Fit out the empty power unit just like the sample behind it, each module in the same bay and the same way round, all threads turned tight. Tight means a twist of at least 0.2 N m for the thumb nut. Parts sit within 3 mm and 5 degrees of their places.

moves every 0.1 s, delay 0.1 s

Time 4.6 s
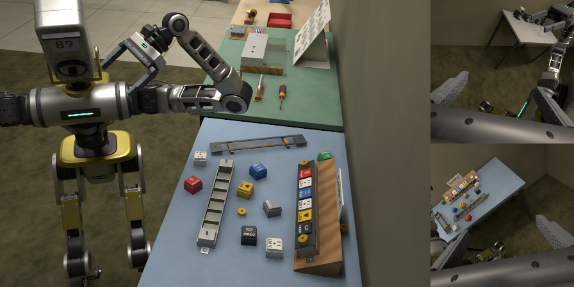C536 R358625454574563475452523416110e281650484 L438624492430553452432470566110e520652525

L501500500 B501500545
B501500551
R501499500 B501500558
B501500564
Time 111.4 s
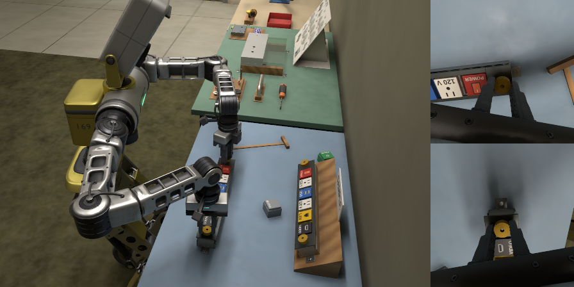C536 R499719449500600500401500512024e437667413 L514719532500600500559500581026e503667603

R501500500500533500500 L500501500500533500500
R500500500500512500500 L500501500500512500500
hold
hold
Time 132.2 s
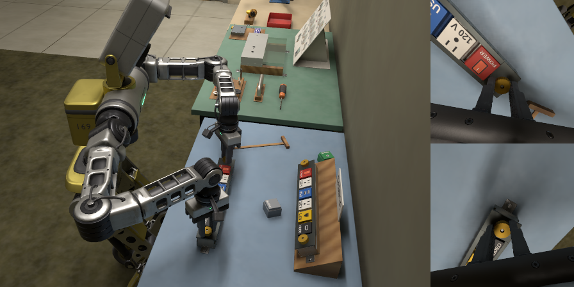C536 R500720449500600500416500445025e438670413 L514720532499600500459500591024e503667603

R500500500500543500500 L500500500500543500500
R501500500500544500500 L500500500500544500500
R501500500500544500500 L500500500500544500500
R501500500500540500500 L500501500500541500500
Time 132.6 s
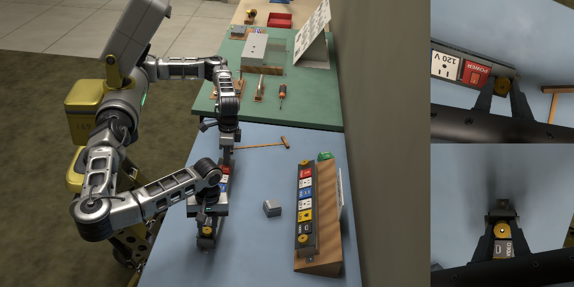C536 R499720449500600500400500500025e437670413 L514720532500600500515500599026e503667603

R501500500500525500500 L500501500500526500500
R501500500500510500500
hold
hold
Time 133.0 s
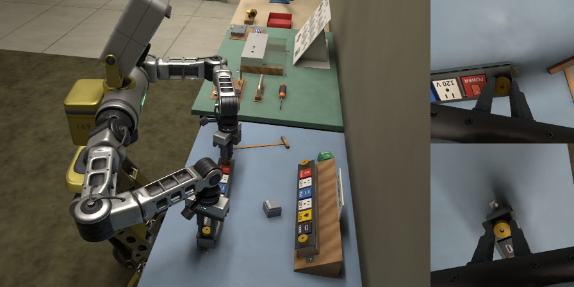C536 R499720449499600500407499537026e438670413 L514720532500600500551500586025e503667603

R501500500500501499518 L500500499500502500519
hold
hold
hold
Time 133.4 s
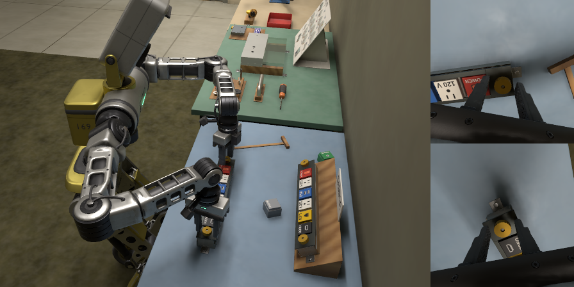C536 R500720449500600500407500537043e437670413 L514720532500600500552500585044e503667603

R499496500 L500496501500499500500
R499489499 L501489501500498501500
R501478495496495501503 L501483502501490503500
R505466488491486503500 L500480503503478506503
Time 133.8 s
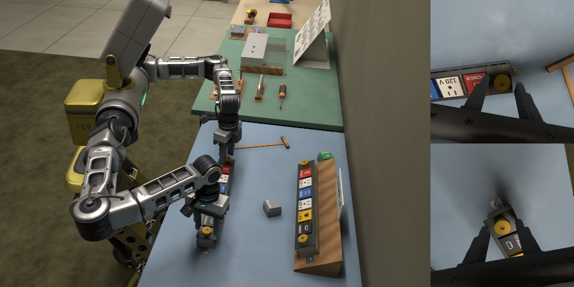C536 R499717449500600499407500537043e437669413 L514716532499600500550500587044e503666603

R508466483487480504504e527514505 L500481503503472508505
R508476481485477503500e519499503 L501486503502472508500
R508484480485477502500e510488501 L501490503502474508500
R510487478484475501505e503486499 L500490502501472509500
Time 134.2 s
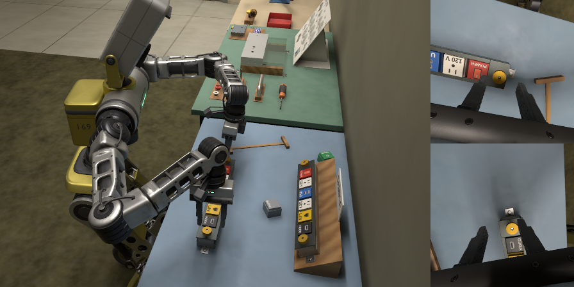C536 R503704442499598480400501507051e446673415 L514709533487599501512500599049e503663602

R514486474480470498500e497489499 L500490502499466511500
R516484473478467495503 L502490502497461512504
R516484475480467494500 L502489501496459512500
R514487479484472493500 L503488500494459511500
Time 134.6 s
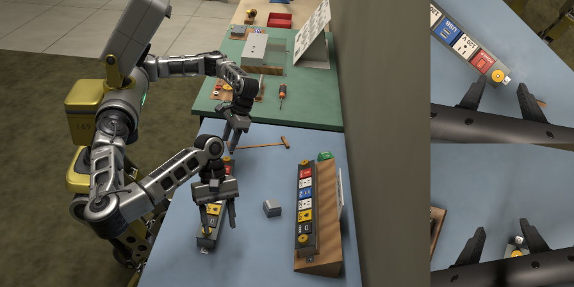C536 R509698431518588456407500463059e444669414 L515705534473595487460501592053e503664606

R510491486489481494500 L504488500493459510500
R506495493493489496500 L505488500491459509505
R503498497 L506488499490459507500
L507488500489461505500
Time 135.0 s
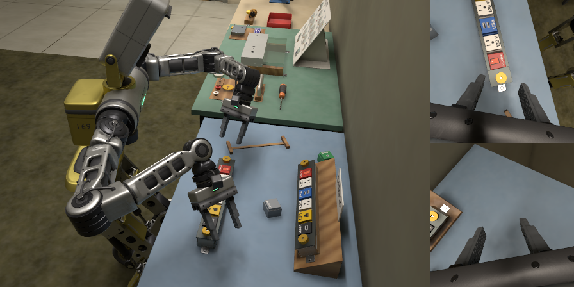C536 R513694425537579450420500441059e435665413 L516699534476588459414500551058e500666618

L507489500489464504500
L507491501491470503500
L505494501494479501500e492496517
L503497500496488500503
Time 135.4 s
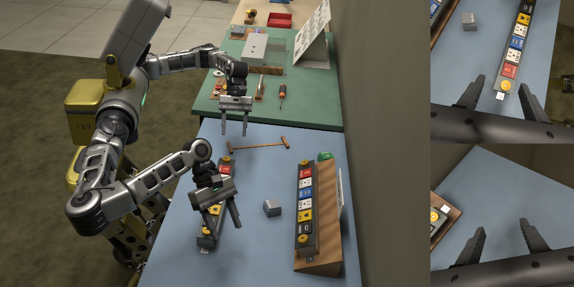C536 R513694425537579450420500441059e435665413 L519695534498580440400500504058e495668632

L502499500498495500500
hold
L500500500
hold
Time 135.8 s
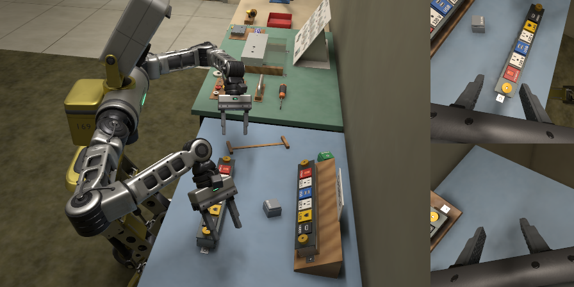C536 R513694425537579450420500441059e435665413 L520694534502579438400500496061e494667634

hold
hold
hold
hold
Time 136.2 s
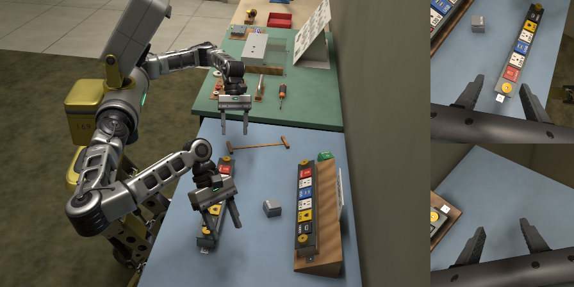C536 R513694425537579450419500441059e435665413 L520694534502579438400500496061e494667634

hold
hold
hold
hold
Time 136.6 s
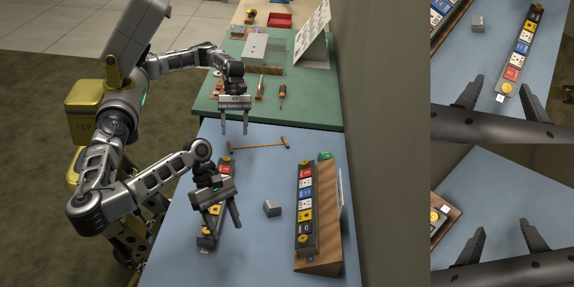C536 R513694425537579450420500441059e435665413 L520694534502579438400500496061e494667634

done
